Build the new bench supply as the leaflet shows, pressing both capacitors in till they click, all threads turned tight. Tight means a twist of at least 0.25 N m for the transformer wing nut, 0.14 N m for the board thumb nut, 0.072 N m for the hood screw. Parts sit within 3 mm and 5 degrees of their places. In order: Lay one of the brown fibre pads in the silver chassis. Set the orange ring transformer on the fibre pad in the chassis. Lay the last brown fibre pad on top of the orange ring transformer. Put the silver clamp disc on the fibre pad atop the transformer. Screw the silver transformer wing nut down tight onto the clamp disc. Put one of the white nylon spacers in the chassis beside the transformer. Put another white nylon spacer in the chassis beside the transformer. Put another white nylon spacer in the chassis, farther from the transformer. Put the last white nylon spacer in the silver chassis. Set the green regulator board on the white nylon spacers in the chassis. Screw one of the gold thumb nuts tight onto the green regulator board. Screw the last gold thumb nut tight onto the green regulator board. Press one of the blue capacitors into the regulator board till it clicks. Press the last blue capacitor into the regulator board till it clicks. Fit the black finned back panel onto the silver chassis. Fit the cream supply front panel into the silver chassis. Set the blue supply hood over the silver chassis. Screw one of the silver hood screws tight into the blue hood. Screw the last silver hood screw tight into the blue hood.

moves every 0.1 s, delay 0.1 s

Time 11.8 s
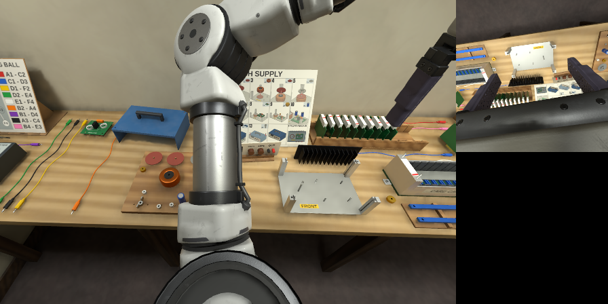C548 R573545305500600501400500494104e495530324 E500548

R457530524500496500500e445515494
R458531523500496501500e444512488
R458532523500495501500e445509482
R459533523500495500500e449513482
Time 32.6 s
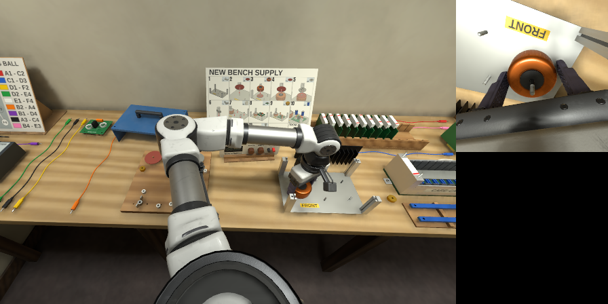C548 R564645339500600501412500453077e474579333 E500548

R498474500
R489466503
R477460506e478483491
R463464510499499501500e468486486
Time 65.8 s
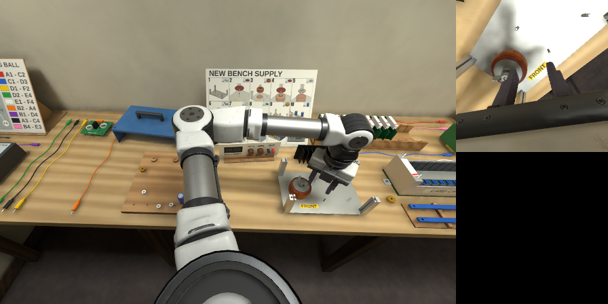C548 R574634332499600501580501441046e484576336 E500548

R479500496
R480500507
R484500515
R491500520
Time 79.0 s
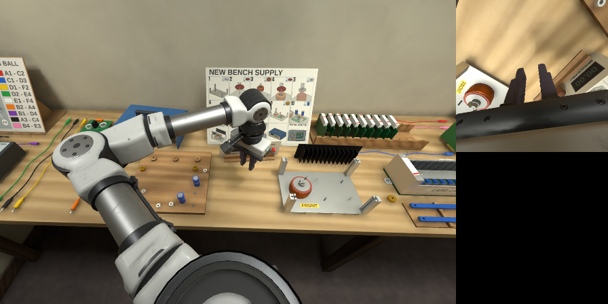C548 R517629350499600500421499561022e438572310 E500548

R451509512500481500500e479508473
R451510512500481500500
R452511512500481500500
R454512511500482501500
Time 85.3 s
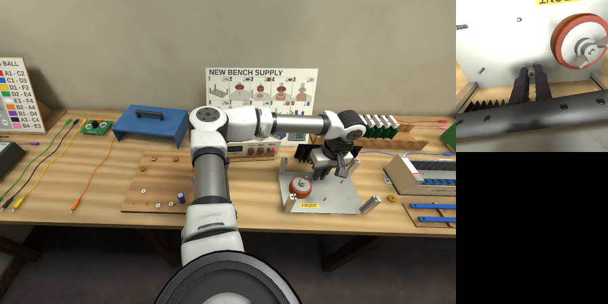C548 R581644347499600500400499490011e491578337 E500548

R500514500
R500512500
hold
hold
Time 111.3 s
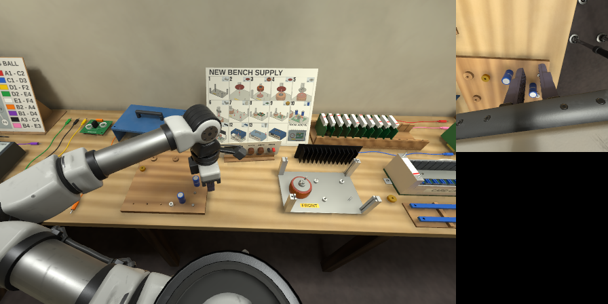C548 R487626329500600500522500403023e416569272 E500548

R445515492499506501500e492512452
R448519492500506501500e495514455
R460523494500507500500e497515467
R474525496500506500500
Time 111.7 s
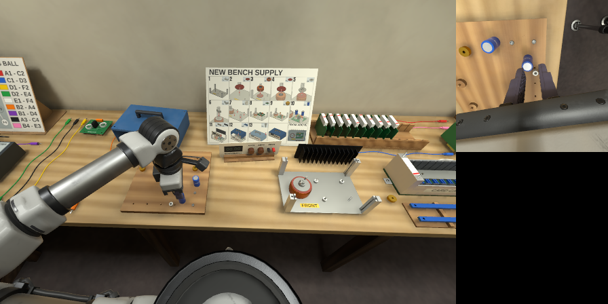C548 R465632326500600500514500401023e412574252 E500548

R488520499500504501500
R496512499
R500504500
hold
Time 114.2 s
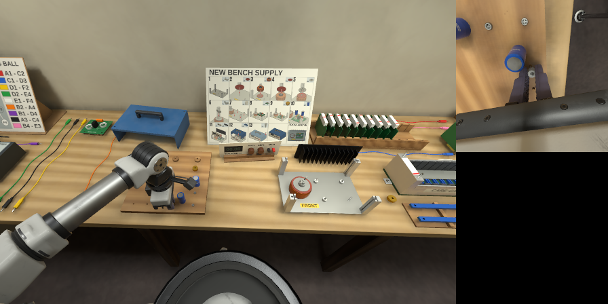C548 R458648325499600500508500400012e413582247 E500548

R503475500500501500500
R507463500500503500500e499484503
R517454500500504500500
R528453501500504500500
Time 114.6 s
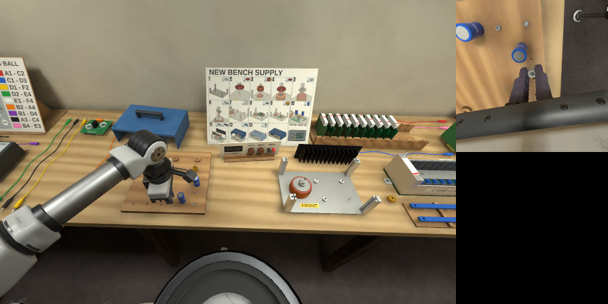C548 R460636325499600500505500400012e412577247 E500548

R540459501500504500500
R549468501500504499500
R555477502500504499500
R558484502499504499500
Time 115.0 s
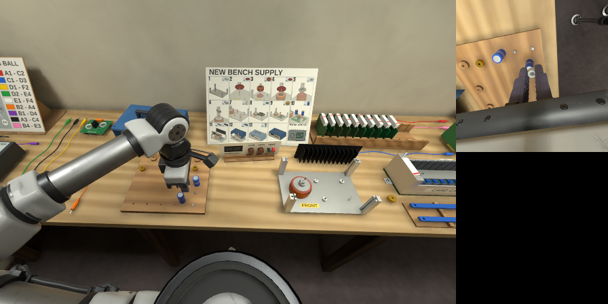C548 R476620326499600500500500400012e413568258 E500548

R560490502499503500500
R561495502500503500500
R561499502500504499500e525493559
R560501502500504499500e531495559
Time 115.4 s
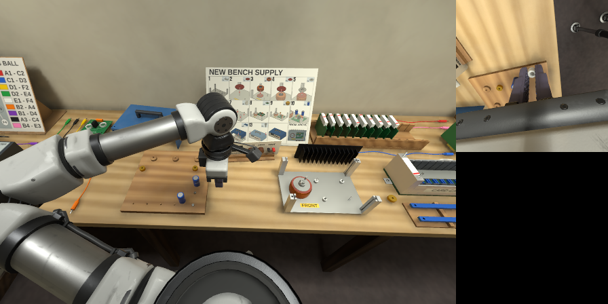C548 R500617326499600500495500400012e420562280 E500548

R560504502500504499500
R560505502500504500500
R560507502500504500500
R560508502501503499500
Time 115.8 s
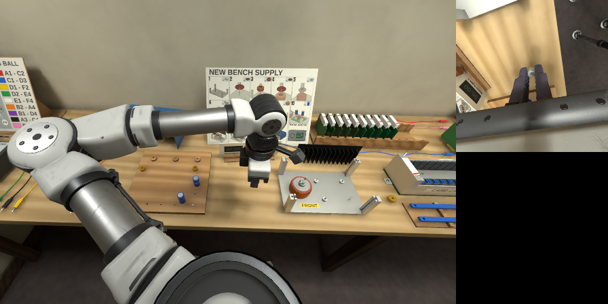C548 R525618327499600500490500401012e434559303 E500548

R560510502501503499500
R559510502500504499500
R559511502500504499500
R559512502500504500500
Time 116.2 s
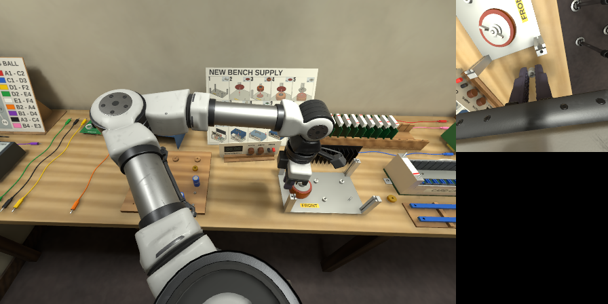C548 R549622327499600500485500401012e455558322 E500548

R559513502500504500500e559509527
R559513502500504499500e559512522
R559515502501503499500
R558515502501503499500
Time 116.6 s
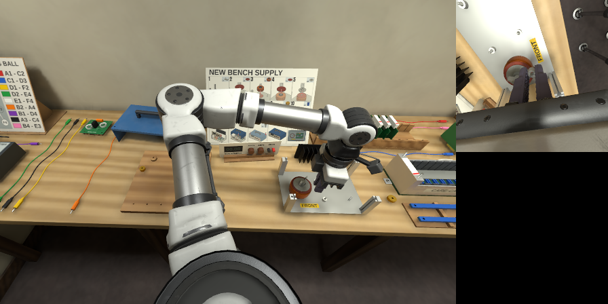C548 R573628328499600500479500402012e479561333 E500548

R558516502500504500500
R556517502500504500500
R548517502500504499500
R536517502501503499500
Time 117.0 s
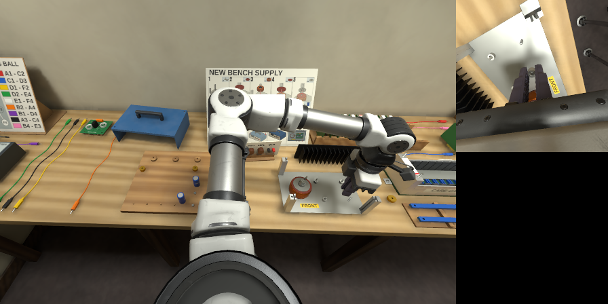C548 R596635328499600500475500403012e504566337 E500548

R520514502501502499500
R508510501
R500506500
R499502500
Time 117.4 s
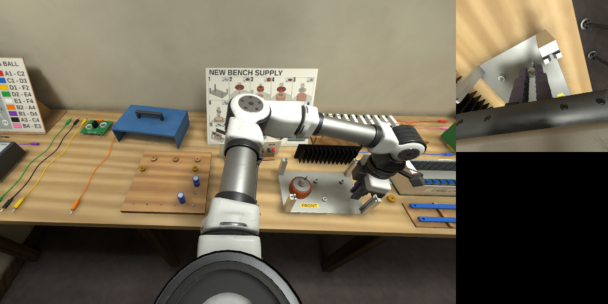C548 R603640329500600501472501404012e513569337 E500548

hold
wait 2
R500502500
R500505500
R500508500
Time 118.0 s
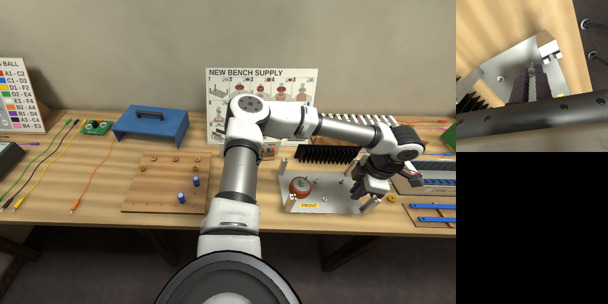C548 R603640329500600501472501404012e513570337 E500548

R500510500
R500512500
R500514500
R500514500
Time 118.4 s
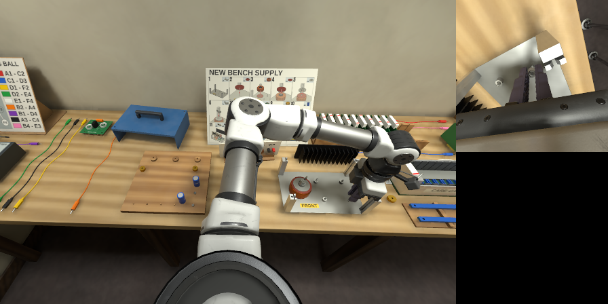C548 R603644329500600501472501404012e513572337 E500548

R500512500
R500507500
hold
hold
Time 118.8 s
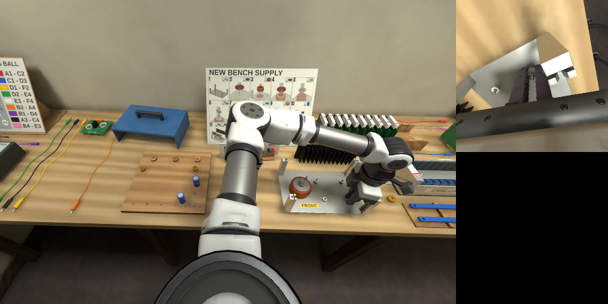C548 R603649329500600501472501404012e514574337 E500548

R500500500499500500510
R500500500499500500508
R500500500500500500500
hold
hold
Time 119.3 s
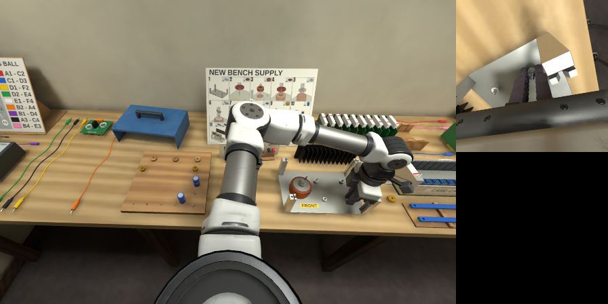C548 R603649329500600501472501404022e514574337 E500548

hold
hold
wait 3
R500492500
R498483501
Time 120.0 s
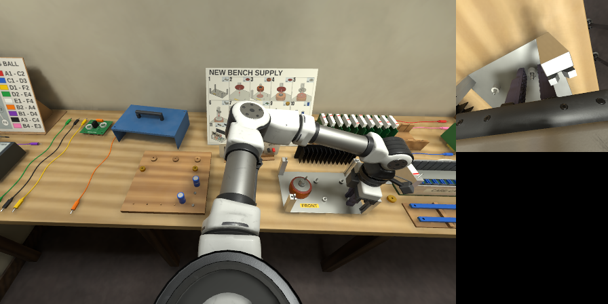C548 R603648329500600501472501404020e514574337 E500548

R489473503
R477469505
R464470508
R455474510
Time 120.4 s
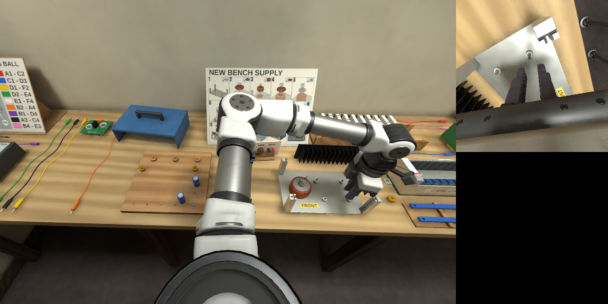C548 R597638330500600501472501404020e509569337 E500548

R449479511
R447481511e448493493
R446483511e448495490
R446485512e447493486
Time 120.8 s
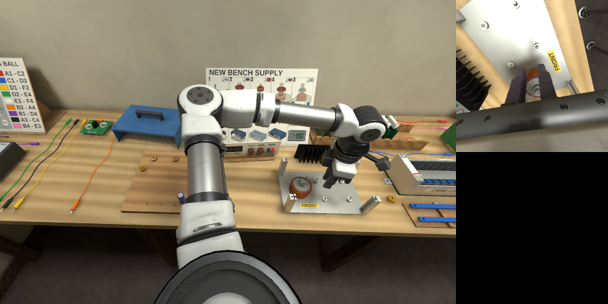C548 R574628335500600501472501404020e483563334 E500548

R446486512e447491482
R446487512e449493479
R446486512e452495477
R445487512
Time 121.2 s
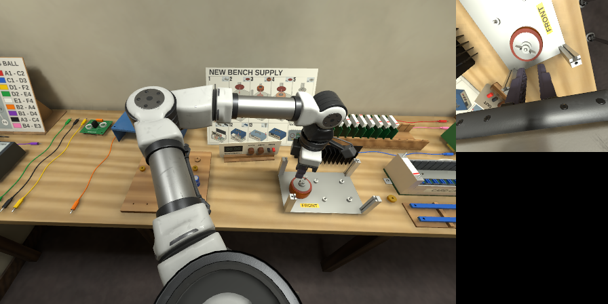C548 R555623340500600501472501404020e467560329 E500548

R445488512
R445490512
R445490512
R445490512
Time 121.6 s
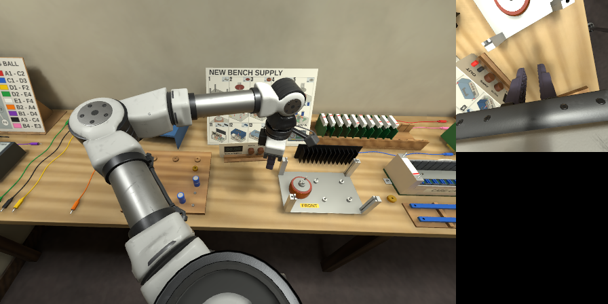C548 R533619344500600500472500404020e448559317 E500548

R446490512
R445490512
R445491512
R445491512
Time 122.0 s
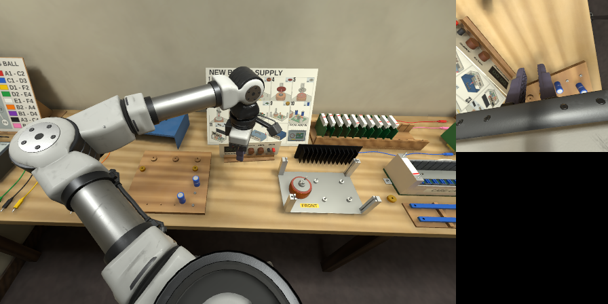C548 R508614350500600500472500404020e432560300 E500548

R445492512
R444493512
R444494512
R445494512
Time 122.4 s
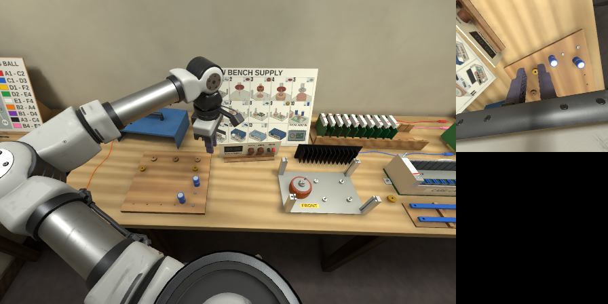C548 R488611354500600500472500404020e425560291 E500548

R447496511
R450498511
R459501509
R471503506
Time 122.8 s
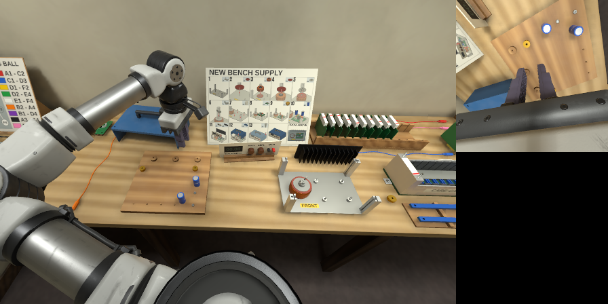C548 R466610360500600500472500404020e420562281 E500548

R485503503
hold
hold
hold
hold
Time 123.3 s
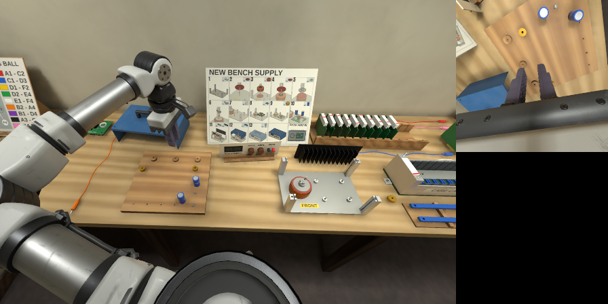C548 R462611360500600500472500404020e420562280 E500548

hold
B501503500
B502507499
B504513499
B506519499
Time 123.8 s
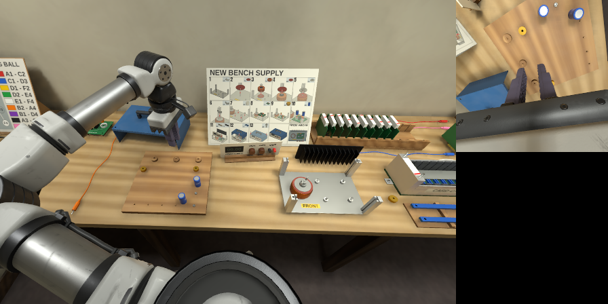C548 R462611360499600500472500404020e420562280 E500548

B508525499
B510529498
B511533497
B512537497
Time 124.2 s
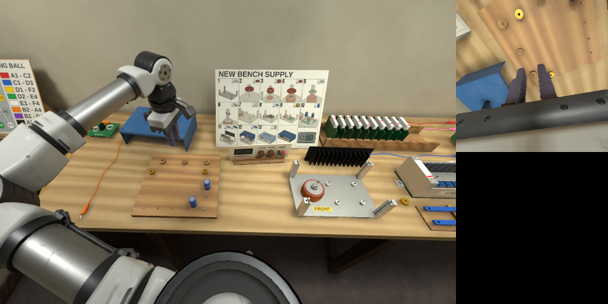C548 R462611360499600500472500404020e421562280 E500548

B513540497
B514543497
B515544497
B515546497
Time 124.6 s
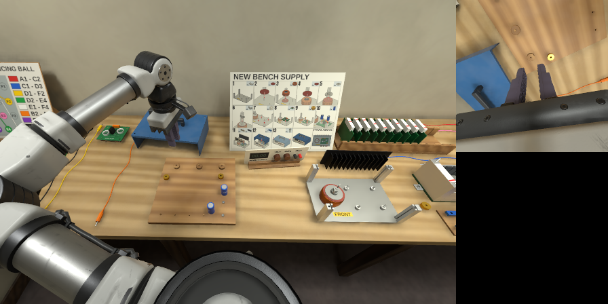C548 R462611360499600500472500404020e422562279 E500548

B516546497
B515546497
B515544497
B514542497
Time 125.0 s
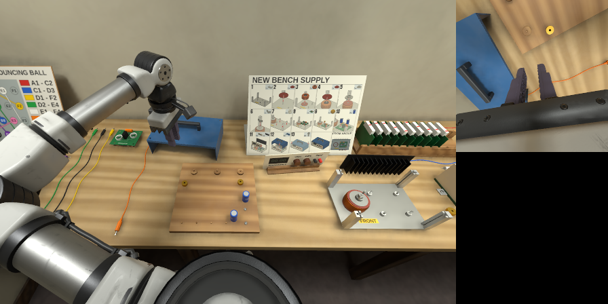C548 R462611360500600500472500404020e422562279 E500548

B513540497
B512537497
B511534498
B510529498
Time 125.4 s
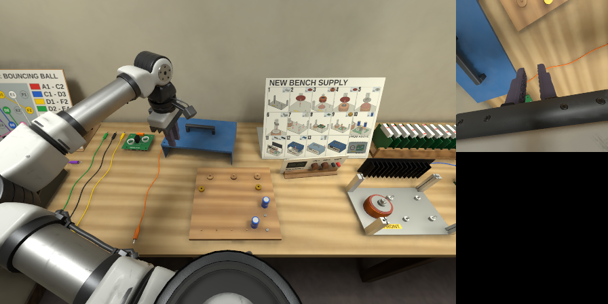C548 R462611360500600500472500404020e422562279 E500548

B508524499
B506519499
B504514499
B503508499
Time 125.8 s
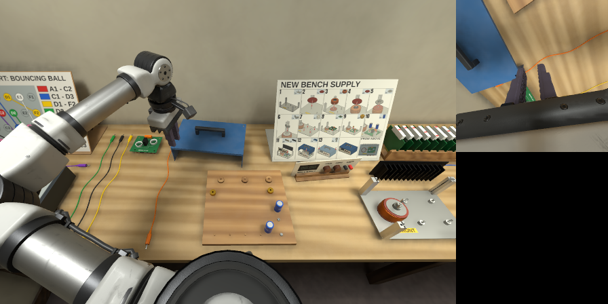C548 R462611360500600500472500404020e421562280 E500548

hold
hold
hold
hold
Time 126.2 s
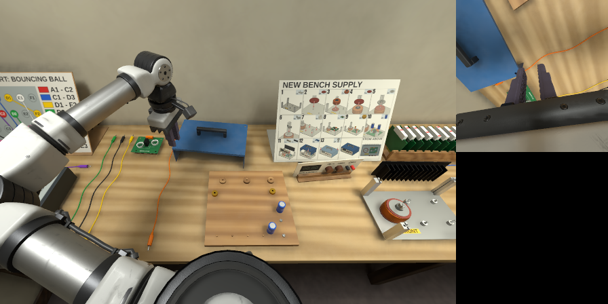C548 R462611360500600500472500404020e420562280 E500548

hold
hold
R492499506500498500500
R483500514500496500500
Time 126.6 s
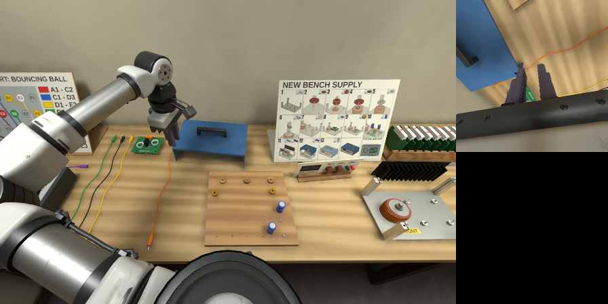C548 R462611360500600500472500404020e420562280 E500548

R471507523500495500500
R464515528500495500540
R460521532500495500540
R459524533500496501540
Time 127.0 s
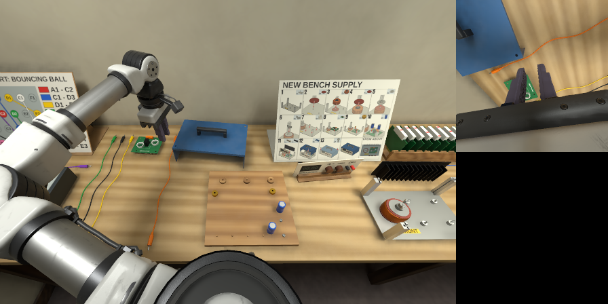C548 R450614370500600499479499402020e421564283 E500548

R459526533501496501540
R459527532501495501540
R460528532501495500540
R462527531500495500540
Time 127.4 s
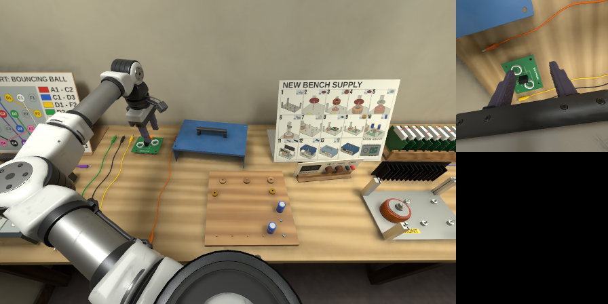C548 R433624383499600499485499401060e424569291 E500548

R467525526500495501540
R475521520501496501533
R485515512501497501500
R494510505
